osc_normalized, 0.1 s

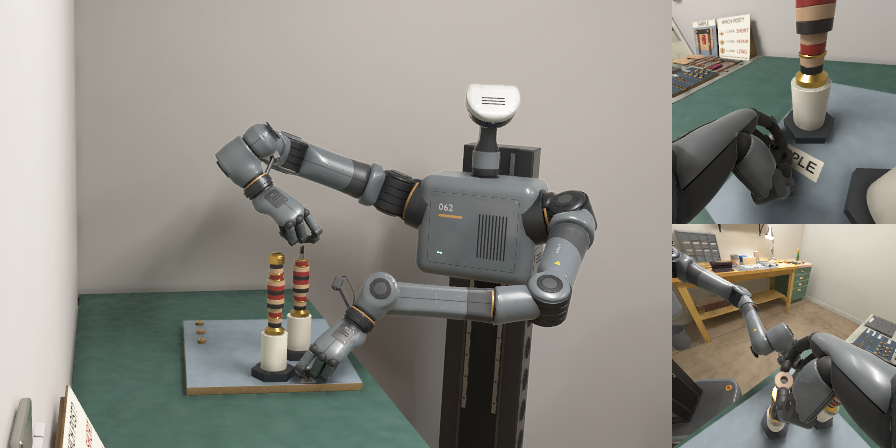R 519 -256 264, -47 12 -88, 38 92 -8, 11, tips 17 27 108, 26 64 109, 6 45 64, -14 43 58. L 616 -182 16, -10 -46 -88, -100 6 8, 11, tips 17 -27 107, 26 -64 109, 6 -44 66, -13 -42 59. Camera 2174 550 648, -90 -40 -18, -41 91 4

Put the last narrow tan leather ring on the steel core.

[0.002, 0.002, -0.007, 0.000, 0.000, 0.000, 1.00, 0.000, 0.000, 0.000, 0.000, 0.000, 0.000, 0.000, 0.000, 0.000, 0.000, 0.000, 0.000, 0.000, 0.000, 0.000, 0.000, 0.000, 0.000, 0.84, 0.000, 0.000, 0.000, 0.000, 0.000, 0.000, 0.000, 0.000, 0.000, 0.000, 0.000, 0.000]
